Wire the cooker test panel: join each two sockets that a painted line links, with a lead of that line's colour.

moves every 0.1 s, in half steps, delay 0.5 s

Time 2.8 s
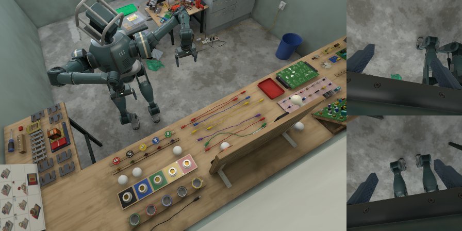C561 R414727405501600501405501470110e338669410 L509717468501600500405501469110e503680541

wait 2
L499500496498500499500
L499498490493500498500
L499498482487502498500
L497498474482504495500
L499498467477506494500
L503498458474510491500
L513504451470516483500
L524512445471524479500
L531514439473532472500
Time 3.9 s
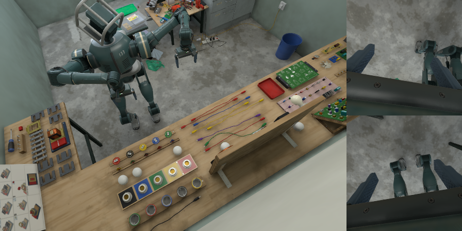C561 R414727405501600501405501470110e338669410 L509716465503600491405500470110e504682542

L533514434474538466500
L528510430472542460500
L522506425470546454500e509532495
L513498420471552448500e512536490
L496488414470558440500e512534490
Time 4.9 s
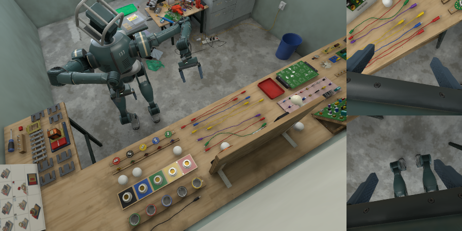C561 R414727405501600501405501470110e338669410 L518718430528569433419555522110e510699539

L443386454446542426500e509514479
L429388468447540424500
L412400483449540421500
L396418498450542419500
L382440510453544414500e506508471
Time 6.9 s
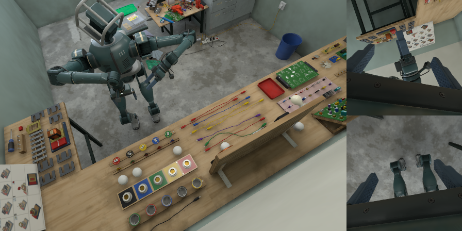C561 R414727405501600501405501470110e338668410 L450715421432557454512447416110e516701513

L575514485498518434500e492464479
L571502486500518440500e491466484
L566494490499514446500e490470488
L562490491501512452500e491472490
L554486493502510456500e491474492
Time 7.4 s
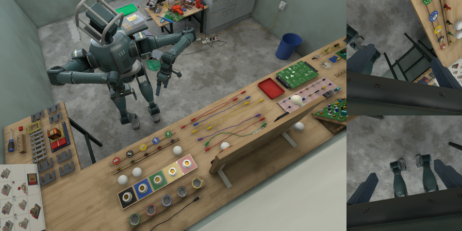C561 R414727406501600500405501470110e338668410 L472729421481590462459457420110e515693508

L546482495502508462500e492478494
L538482495502504470500e493480496
L530486498502502477500
L520490498501502483500
L512492499501502489500
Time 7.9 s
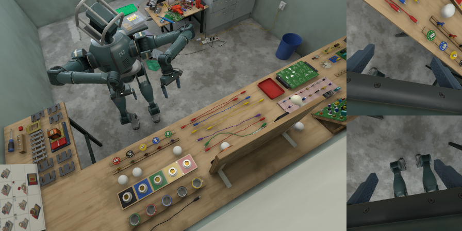C561 R414727405501600501405501470110e338668410 L489728419521590462434485427110e512685505

hold
hold
hold
B503500496
B511501487
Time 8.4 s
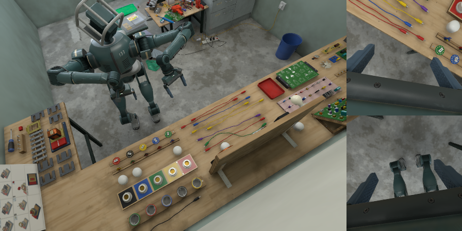C561 R414727405501600501405501470110e338668410 L497724418538585463430500429110e511682504

B522502475
B533502463
L501502498 B543502452
B551503442
B557503434
B561502429
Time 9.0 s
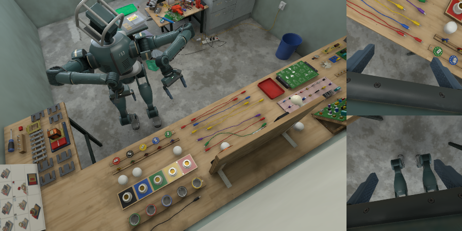C561 R412727400501600500404501473110e336668408 L495724410537585461427500431110e513682495

B565501425
B567502423
B567502423
B566502425
B562502429
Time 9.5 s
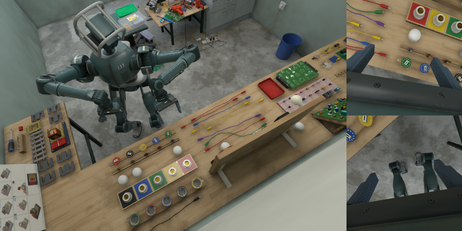C561 R399727373501600500400501492110e328668396 L483724366528585455415500447110e516682453

B558502433
B550502441
B543502450
B535502460
B524502472
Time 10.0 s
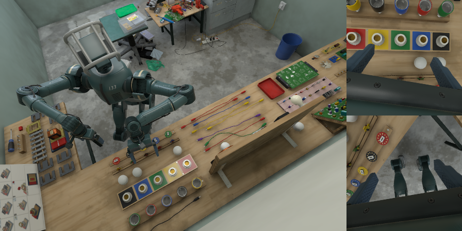C561 R367727335501600500403501524110e304668379 L444724303513585449403500476110e501682369

B513501484
hold
hold
hold
hold
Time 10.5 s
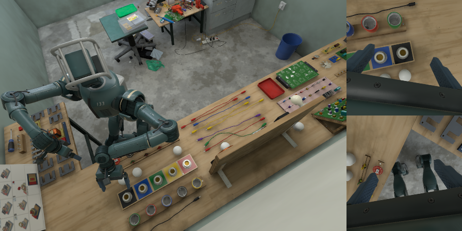C561 R345728320501600500408501540110e292668374 L416724275505585447400500492110e485682333

hold
hold
hold
R484504511497510503460 L526504495500486500460
R469510521493520506460 L551508490500472500460
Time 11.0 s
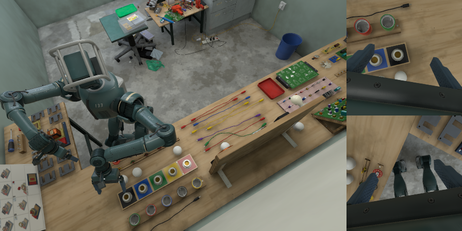C561 R343727319501600500409501541110e290668374 L413724273503585447400500494110e482682328

R463512525491524507460 L563510488502466499460
R462514527491526507460 L567512487502462499468
R464514527492526509460 L565516488499462498500
R464514527492526509460 L563516488499462498500
R464516527492526509460e488484530 L565516488499462498500
R465516524493526510467e491482527 L565518488499464498500e510510507
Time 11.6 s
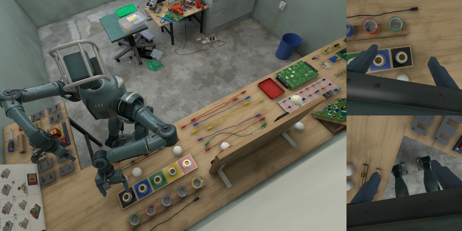C561 R338729323497600496414500552090e286666378 L422725272512585449403500477091e484685329

R468516526494526510500e494486523 L563518488499464498500e508508506
R466516526494526510500e494488523 L561520489498464499500
R466518526494526510500 L561522489499464496500
R468518528494526510500 L563520488499464496500e506522498
R468518528495528512500 L564522490499462498500
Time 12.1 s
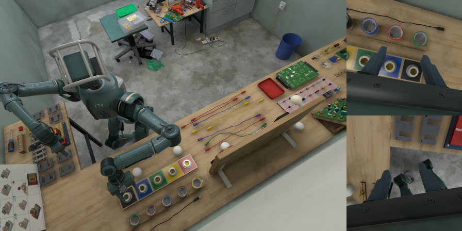C561 R329733329488599491428498570050e282664385 L438729269528585456415501448068e487688330

R468516528495528512500 L564522490498462499500
R466518528496528514500 L563522488497464497500
R466518528496528514500 L564522490499464496500
R467518530496530514500e511486503 L564522490499464496500
R467518530496530514500e513486502 L564522490499464496500
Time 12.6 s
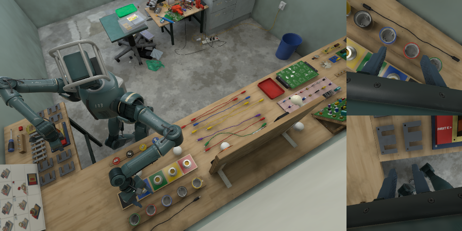C561 R319738337475596490450496587030e280660391 L457736266545584469440502420068e489694331

R467518530498530515500 L562520493497464497500
R469518530498530515500 L560520493497464497500e498516494
R469516530498530515500e499508490 L561518495499464496500e495512491
R469516530498530515500e486520487 L561518495499464496500
R469518530500528515500e480528487 L557514496499464496500
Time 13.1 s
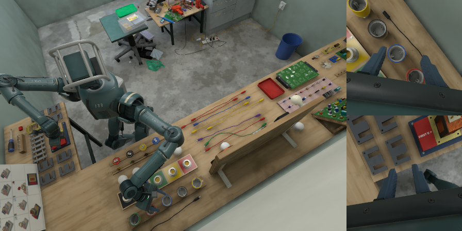C561 R310743345461592494477496597030e282657393 L475742263555582486472502404068e490696331

R470518527499528513500e480530487 L554514499499464496500
R472516527499528513500e478532488 L553512504499464496500
R474514524499526513500e480530489 L551510504498464494500
R476516524499524513500e487522491 L548508507500464494500
R476514524499524513500 L544506508501464496500
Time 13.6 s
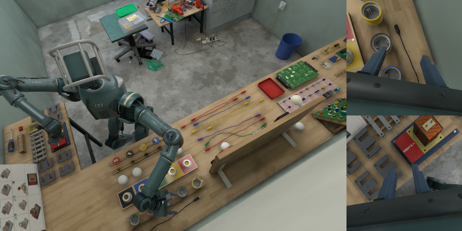C561 R302747352449586504503496600030e281659391 L490746262559580503502501400068e489698329

R477512521501522510500 L538504508501466496500
R482510518500518508500 L531504508501472496500
R490508509501510504500 L518502505499484498500
R497502503501504502500
hold
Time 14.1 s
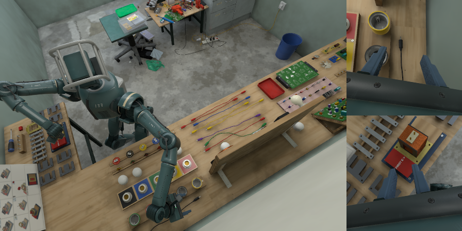C561 R294752359442580518527499596030e276666388 L504749263558578523536500407068e485698325

hold
L510524499
L518548499
L525566499
L527570499
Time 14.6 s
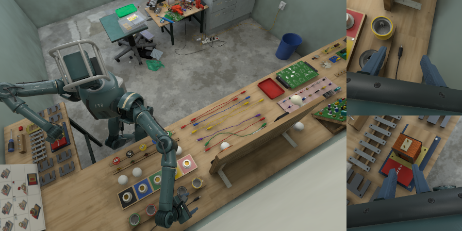C561 R291754362441577525538500592030e276668387 L509750265555577533552500414068e481699321

L527570499500502500500
L525566499
L518558499
L515550500
L511542501500500500500
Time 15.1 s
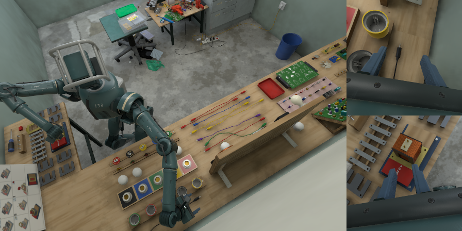C561 R291754362440577524538500592030e276668387 L513760265555577533552500414068e481703320

L507536502
L504528501
L504522501
L501514502
L501510502
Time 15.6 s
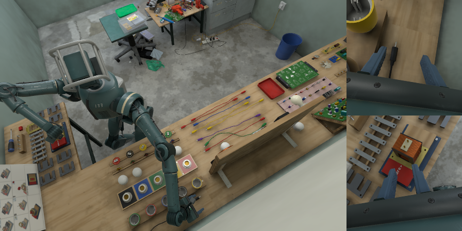C561 R291754362441577524538500592030e276668387 L519777265556576533551500414068e477712317

L501510502501500502460
L501510502501500502460
L501510502501500502460
L501510502501500502465
hold
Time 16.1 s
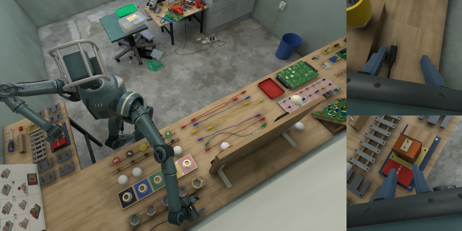C561 R291754362441577524538500592030e276668387 L520781265556576533551500414067e475714316

hold
hold
hold
hold
hold
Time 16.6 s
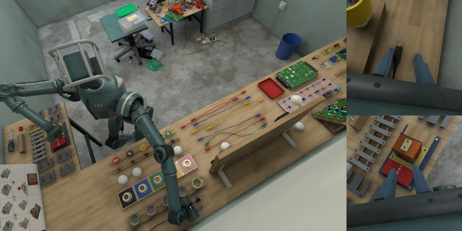C561 R291754362441577524538500592030e276668387 L520781265556576533551500414030e475714316

L499504504500500500504
L495500505500500500477
R502500499 L495500505
hold
hold
hold
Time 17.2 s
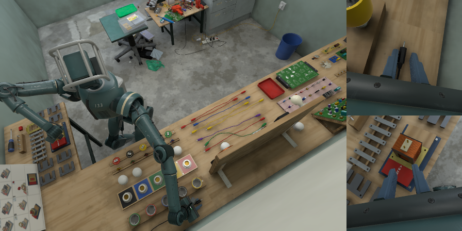C561 R291754362441577524538500592030e276668387 L520781265556576533551500414023e476714316

hold
hold
hold
L495472497502502499500
L490442493502504499500
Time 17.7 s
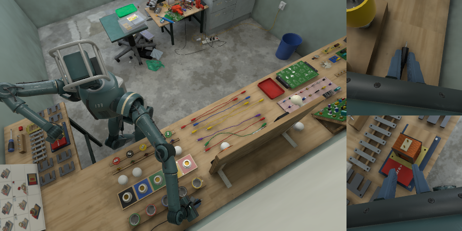C561 R291754362441577524538500592030e276668387 L519781266556576533551500414013e477713317

L480424487501510498500
L469420480502514493500
L457420473504518491500
L445422466506520490500
L440424463506520490500
L437426462504522491500
L439430461504522491500
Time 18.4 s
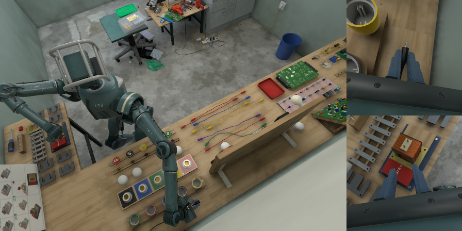C561 R291754362440577524538500592030e276668387 L516768264558575530546500411013e479708319

L439430459503524489500
L436428458502526487500
L434428458501526487500
L436428458501526489500
L438430457501526487500
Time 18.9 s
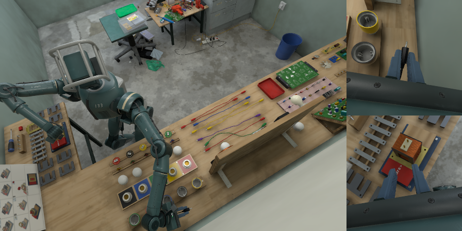C561 R291754362440577524538500592030e276668387 L499746253571568520527500404013e473698315

L436430458501528487500
L436428458500528485500
L436428458498530486500
L436430456496530487500
L434428456496530487500
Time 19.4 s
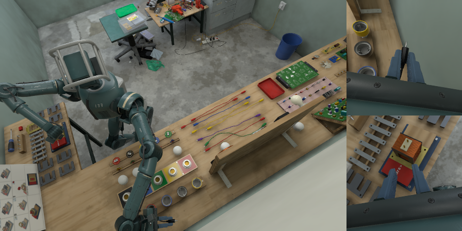C561 R291754362440577524538500592030e276668387 L483728243580560504505500400013e464691312

L434428456496530487500
L436428458496530487500
L439430459494532487500
L443432462492532486500
L448430465492532488500e487486504
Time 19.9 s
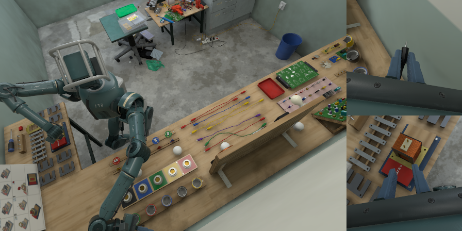C561 R291754362440577524538500592030e276668387 L466709231585550481478500402013e451684310

L454430469492532488500
L459432472490532488500
L469432478490532488500
L477430484488532489500
L484432486488534489500
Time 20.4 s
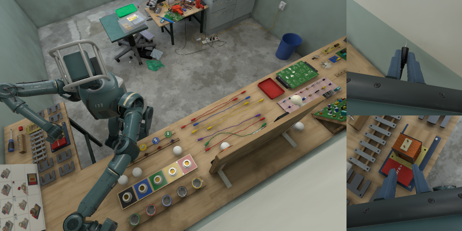C561 R291754362440577524538500592030e276668387 L448687219580536452448500414013e440677310

L487430489488534489500
L489430491487534491500
L492436494488532493500
L497460497493518496500
L499486498498506499500
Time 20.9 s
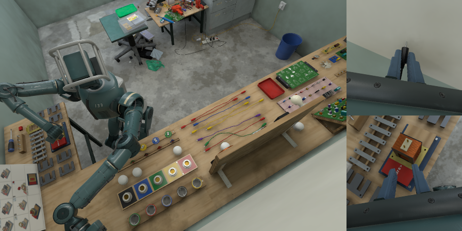C561 R291754362441577524538500592030e276668387 L440670214567524429427500432013e443672313

L498500499
hold
hold
hold
hold
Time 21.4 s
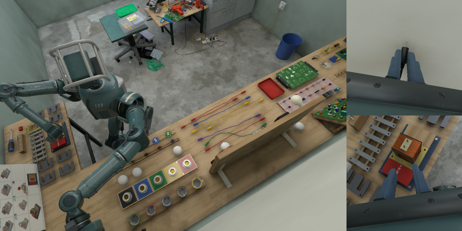C561 R291754362440577524538500592030e276668387 L438656212549513414413500451013e453668318

hold
hold
R500498500 L496472499493514498500
L491446498486528496500
L494436500486532494500
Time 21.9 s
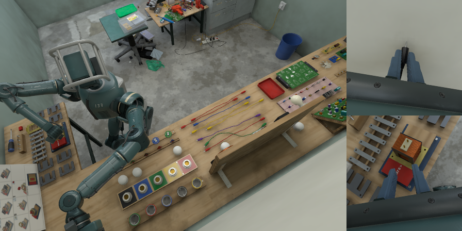C561 R291754362441577524538500592030e276668387 L438656212548513413413500451013e453668318

L491440498486530496500
L491448498487526498500
L492456500489522497500
R502498499 L484474511495514497500
R500496500 L475492522500506500500
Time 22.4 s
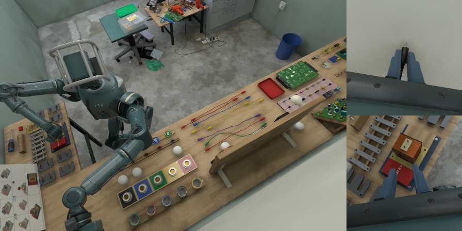C561 R291753362440577524538500592030e276667387 L437647211534505406406500466013e459668321

R500496500 L465502529504504501500
R500494500 L461502532
R500494500 L460502534504502501500
R500494500 L457504537506502500500
R500494500 L448504544506504500500e493482512
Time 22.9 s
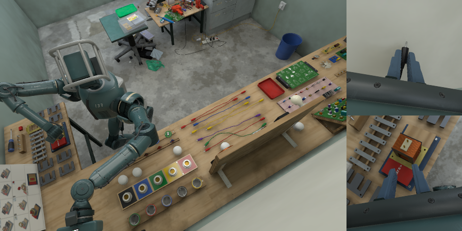C561 R291753362440577524538500592030e276667387 L434638213519498402402500481013e463668323

R499492498 L438504553507506502500
R500490500 L428506562509506502500
R500488500 L422506568511506501500
R500490500 L418506569511506501500
R499490498 L418504569511506501500
